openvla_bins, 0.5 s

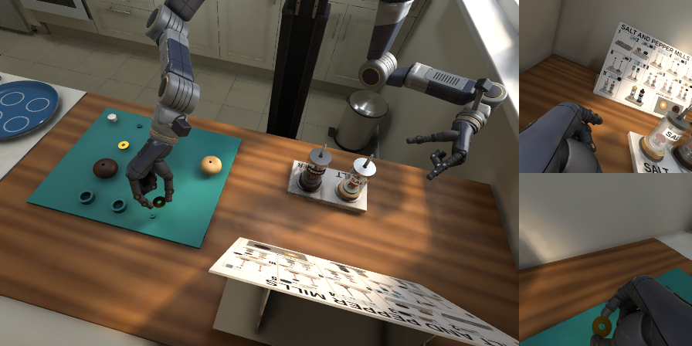R -226 61 599, 16 86 49, -88 34 -32, 12, tips 15 28 124, 15 67 125, 7 44 67, -10 41 59, -21 41 54. L 418 -39 692, -89 33 30, -11 -82 57, 72, tips 15 12 123, 15 -106 124, 6 -44 74, -10 -40 66, -22 -39 59. Base. Camera 1463, 7 -57 -82

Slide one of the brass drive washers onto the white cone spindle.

215 92 116 130 122 120 0 128 131 127 128 126 128 128 129 126 128 129 127 128 128 128 128 128 128 128 128 128 191 128 128 128 128 128 128 128 128 128 128 128 128 128 128 128 128 128 128
